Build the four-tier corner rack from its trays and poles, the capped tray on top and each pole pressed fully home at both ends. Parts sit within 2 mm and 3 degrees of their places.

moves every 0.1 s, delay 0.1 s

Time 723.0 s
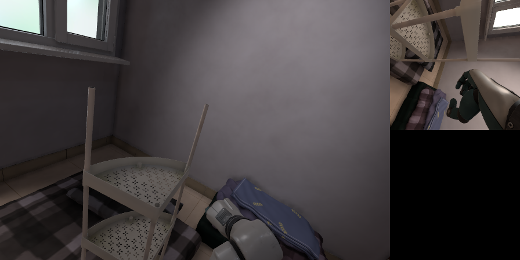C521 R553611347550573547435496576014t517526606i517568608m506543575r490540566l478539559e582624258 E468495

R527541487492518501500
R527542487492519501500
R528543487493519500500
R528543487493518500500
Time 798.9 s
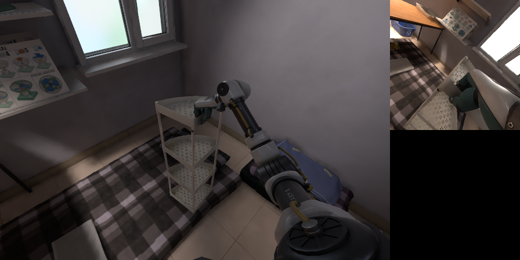C542 R507624401483598503414484548000t516538623i521550626m503548624r487546621l473547609e557604317 E467541

R497501496502501500500
R498500497
hold
R500499499501500500500
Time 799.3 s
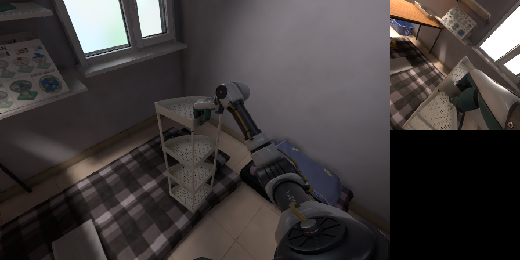C542 R506625401483598504414483549000t516538623i521550626m503548624r487546621l473547609e557605316 E467541

hold
hold
R500498498501500501500
R500499497502501501500
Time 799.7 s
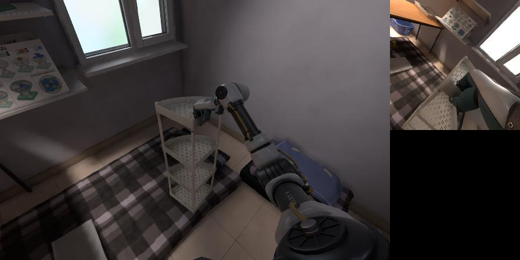C542 R506625401483598505414483549000t516538623i521550626m503548624r487546621l473547609e557605316 E467541

R500500497
R499500498502500500500
R499500498502500500500
R499500498502500500500
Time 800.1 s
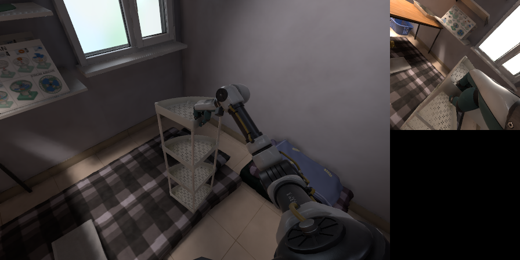C542 R506626401483598507415482549000t516538623i521550626m503548624r487546621l473547609e558606315 E467541

R500500498502500500500
R500500498503500501500
R500500498503500501500
R500500498
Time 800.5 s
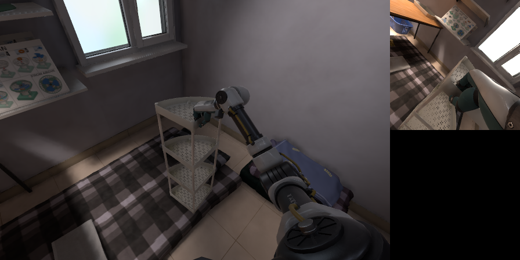C542 R506627401482598510415480548000t516538623i521550626m503548624r487546621l473547609e560607313 E467541

R500499498502500500500
hold
hold
R500500498503500500500
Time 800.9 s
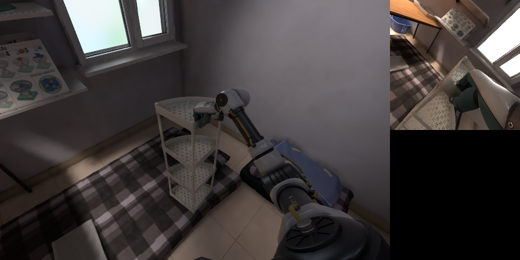C542 R506628400482598511415479548000t516538623i521550626m503548624r487546621l473547609e560607313 E467541

R501502498505500500500
R501503497
R500502498503500501500
R500502499
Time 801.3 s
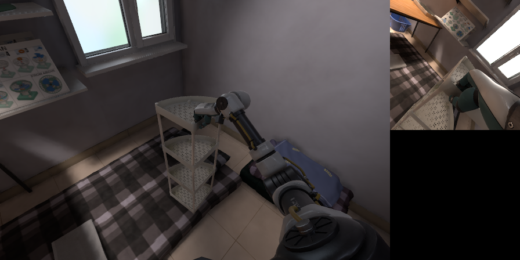C542 R506629400482597515415477547000t516538623i521550626m503548624r487546621l473547609e562609311 E467541

R500502499
R500502498
R499502498500500500500
R499501498
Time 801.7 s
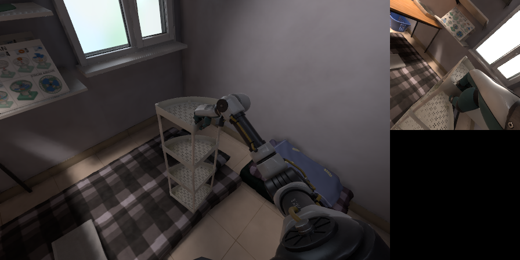C542 R506631400482597516415477547000t516538623i521550626m503548624r487546621l473547609e562609310 E467541

R499500499
R500499500
R501498500501499500500
R502498500
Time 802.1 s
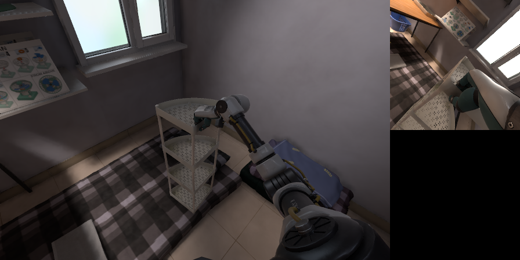C542 R506632401482597515415477547000t516538623i521550626m503548624r487546621l473547609e562609310 E467541

R502498500501499500500
R502498501500499500500
R501497501500498500500
R501497500
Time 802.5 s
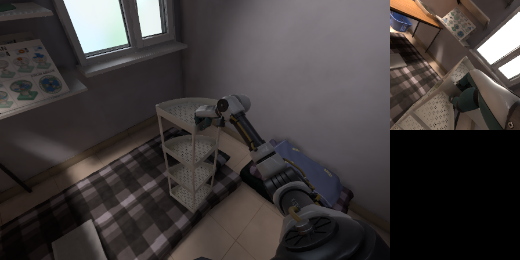C542 R507632401482597515414477545000t516538623i521550626m503548624r487546621l473547609e561608311 E467541

R501497500501499500500
hold
hold
hold
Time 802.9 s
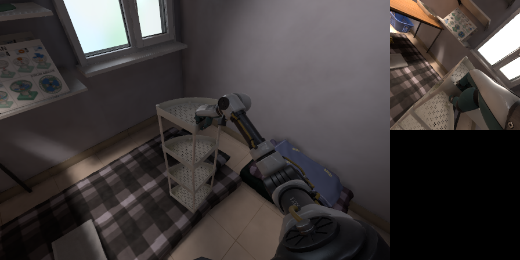C542 R508632402482597515413477544000t516538623i521550626m503548624r487546621l473547609e561608312 E467541

R500498499500500500500t502517494i499489496m500497499r501498499
Rt501500500i500499500m500499500r500499500
Rt500498500i500502500m500502500r500502500l500502500
Rt500497499i500507501m500505499r500503499l500505500
Rt499492499i500514499m500514500r499519502l499511501
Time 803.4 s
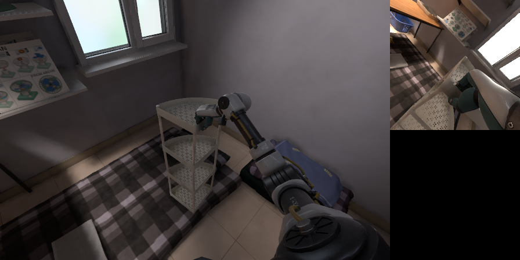C542 R508632402482597514413477544002t516534624i521552626m503550624r488547621l473550609e561608312 E467541

Rt499479500i500525499m500525502r499526501l499526501
Rt499484500i500519498m500520501r500519501
Rt500493501m501511500r501509499l499514499
Rt500501501i500502500r501505499l500505499
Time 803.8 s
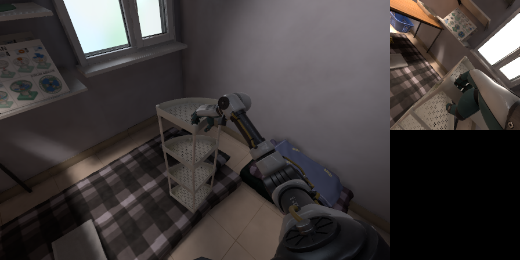C542 R508632402482597514413477544042t515517624i521575625m503574625r487571622l472574610e561608312 E467541

hold
hold
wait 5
R499493498
R500483498
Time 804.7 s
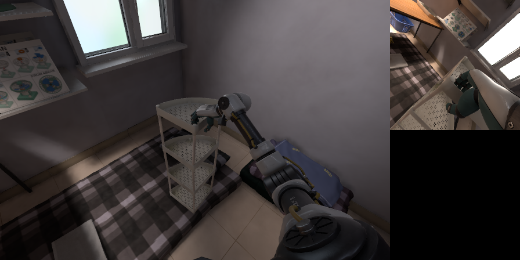C542 R508632402482597514413477544040t515519625i521575625m504574625r488575621l472576609e561608312 E467541

R500471498
R501462498
R500462498
R500467498
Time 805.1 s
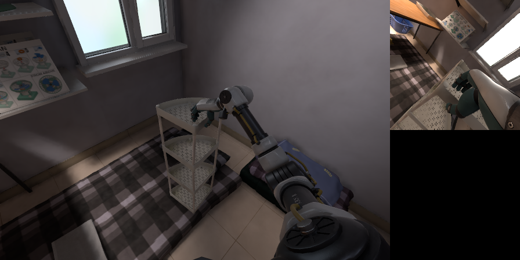C542 R508620402482597515413477544040t515519625i521575625m504574625r488575621l472576609e563603315 E467541

R500478498
hold
hold
hold
